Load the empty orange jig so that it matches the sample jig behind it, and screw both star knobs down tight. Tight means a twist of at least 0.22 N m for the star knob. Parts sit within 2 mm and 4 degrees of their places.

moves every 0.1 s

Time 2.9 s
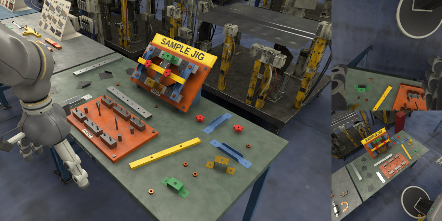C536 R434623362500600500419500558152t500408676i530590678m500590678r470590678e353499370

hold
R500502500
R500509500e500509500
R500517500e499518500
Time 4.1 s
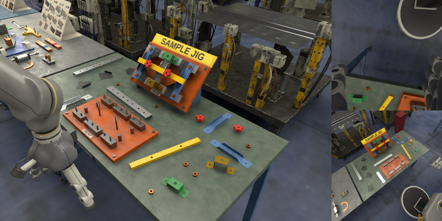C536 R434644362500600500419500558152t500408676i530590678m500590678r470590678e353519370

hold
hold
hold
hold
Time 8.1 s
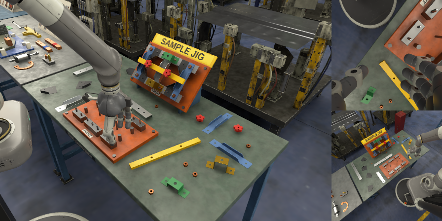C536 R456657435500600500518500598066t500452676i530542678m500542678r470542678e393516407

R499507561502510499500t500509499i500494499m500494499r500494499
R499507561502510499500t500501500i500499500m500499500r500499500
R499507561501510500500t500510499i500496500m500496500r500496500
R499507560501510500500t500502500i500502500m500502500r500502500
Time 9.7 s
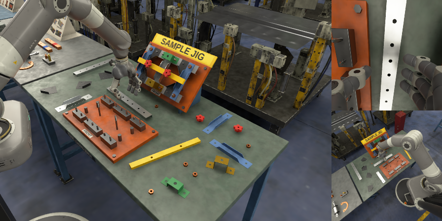C536 R450683535502600501573497568059t500458676i530540678m500540678r470540678e411551465

R501524512
R502513503
R501504500501500500500
hold
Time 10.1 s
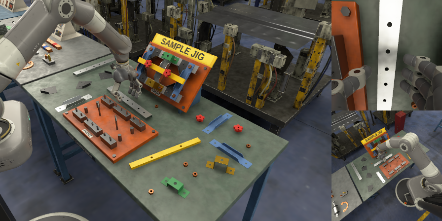C536 R451688537502600502574497567059t500458676i530540678m500540678r470540678e412556469

hold
R502504499
R504509498
R503512498
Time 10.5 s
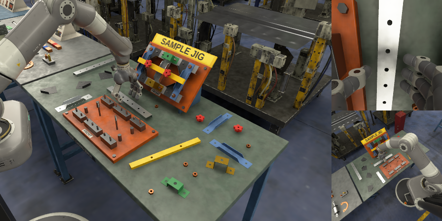C536 R452691536502600502574497567059t500458676i530540678m500540678r470540678e413558469

R502510499
R500507500
R500505500t500504500i500496500m500496500r500496500
Rt500505500i500495500m500495500r500495500
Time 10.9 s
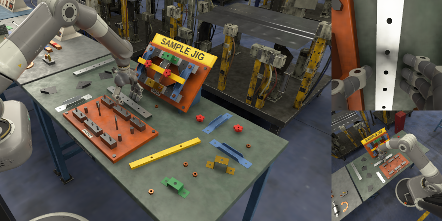C536 R452694536502600502574497567056t500460676i530539678m500539678r470539678e414560470

R500501499
Rt500504500i500495500m500495500r500495500
Rt500505500i500495500m500495500r500495500
Ri500495500m500495500r500495500
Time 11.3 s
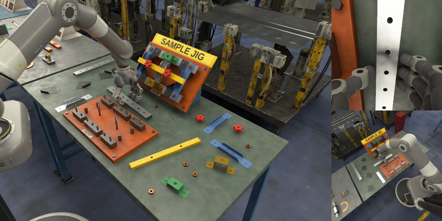C536 R452694536502600502574497567045t500464676i530533678m500533678r470533678e414560470

Rt500505500i500496500m500496500r500496500
Rt500504500i500496500m500496500r500496500
Rt500504500i500496500m500496500r500496500
Rt500499500i500496500m500496500r500496500
Rt500501500i500501500m500501500r500501500
Rt500509498i500496499m500497499r500497499
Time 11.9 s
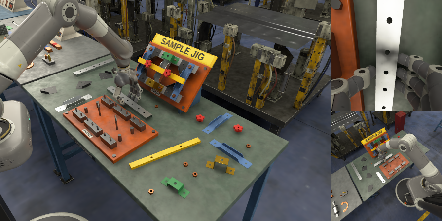C536 R452694536502600502574497567037t500468676i530529678m500529678r470528678e414560470

R499499500t500519495i500492498m500492498r500492498
R500494500t500524491i500488496m500487496r500488496
R499487499i500488496r500488496
R496474493t500523491i500486496m500486496r500486496
R491462484
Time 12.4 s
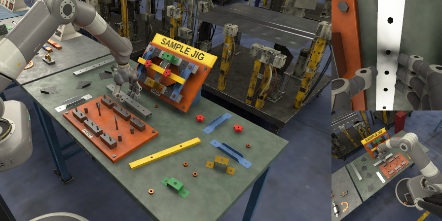C536 R451689535502600502574497567034t500471675i530528678m500528678r470528678e412555468

R484456473500499499500
R478457463
R474462455
R473468451499499501500
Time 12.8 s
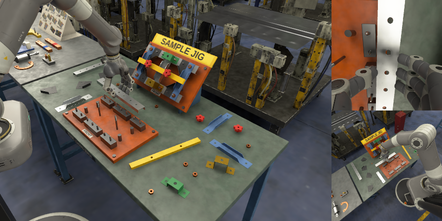C536 R443671520504600503573495568034t500471675i530528678m500528678r470528678e403536453

R472476448
R471483446
R470494445499499501500
R470504445
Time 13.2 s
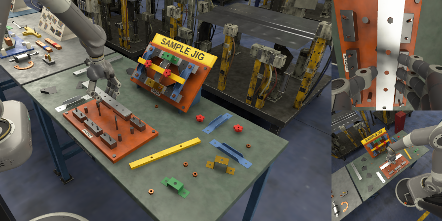C536 R431664497504600503572495569034t500471675i530528678m500528678r470528678e393523437

R473517448499499501500
R477525455
R484526469
R491521483
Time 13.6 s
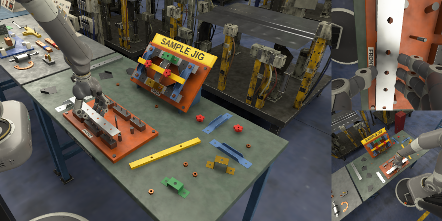C536 R421674477503600503571496570034t500470675i530528678m500528678r470528678e391520432

R496512493
R499503498
R500498500500499500500
hold
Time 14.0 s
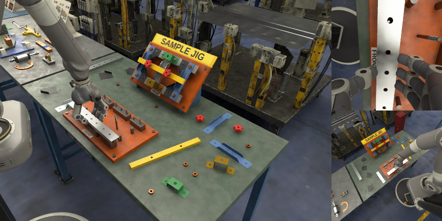C536 R420677476503600503571496570034t500470675i530528678m500528678r470528678e392521434

hold
R500504500
R500508500
R500509500
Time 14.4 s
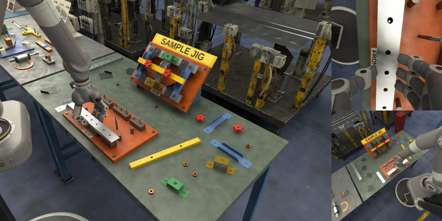C536 R420679476503600503571496570034t500470675i530528678m500528678r470528678e394522435

R500509499
R500509499500500500500
R500509500
R501508500
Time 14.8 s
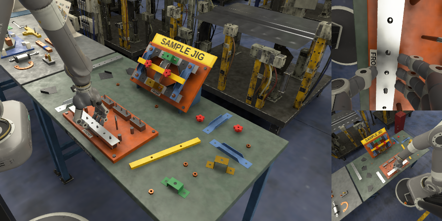C536 R420684476502600502571497570034t500470675i530528678m500528678r470527678e396525439

R500507500
R500504500
hold
hold
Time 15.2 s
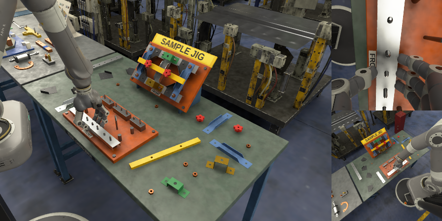C536 R420686476503600503571496570034t500470675i530528678m500528678r470527678e397526440

R500501499t500517495i500490498m500490498r500490498
Rt500506498i500497499m500497499r500497499
Rt500499500i500501500m500501500r500501500
Rt500498500i500502500m500502500r500502500
Rt500497500i500503500m500503500r500503500
Rt500496500i500504500m500504500r500504500
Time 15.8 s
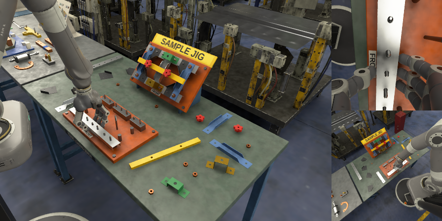C536 R420686475503600503571496570040t500467675i530531678m500531678r470530678e397526440

R500500500t500495500i500504500m500504500r500505500
Ri500503500m500503500
Ri500502500m500502500
hold
R500498500
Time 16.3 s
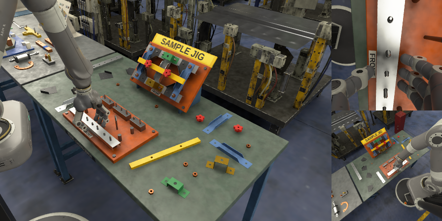C536 R420686476502600503571496570048t500463676i530535678m500534678r470535678e397526440

R500487500
R502475500
R508467501500498500500
R517465503499497501500t500496500i500505500m500505500r500505500
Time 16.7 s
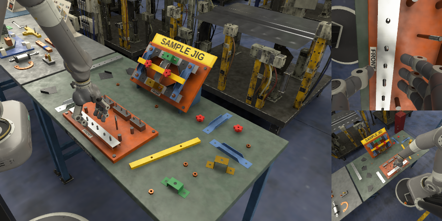C536 R422676476503600503570496571049t500463676i530535678m500535678r470535678e393521433

R531467506499495501500t500495500i500506500m500506500r500506500
R544472507499493501500
R554480506499493501500
R560488505499492501500
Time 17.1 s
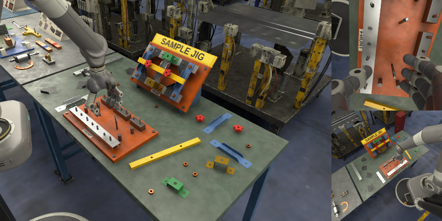C536 R439664479501600502563498577058t500458675i530540678m500540678r470540678e396521428

R562493505499492501500
R561496504499492500500
R556498504499493500500
R549499504500494500500
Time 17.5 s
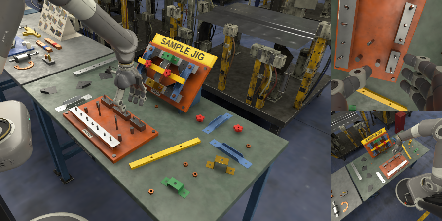C536 R465662481499600500553500585059t500458675i530540678m500540678r470541678e410528431

R535503503500495499500
R520507501
R507505501500499499500
hold
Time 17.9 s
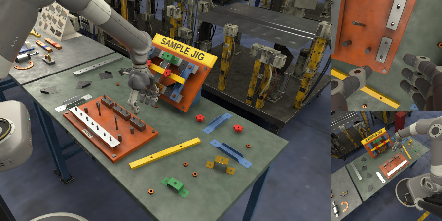C536 R476664482500600500549500587059t500458675i530540678m500540678r470541678e417533432

R500500500
hold
hold
B502500505
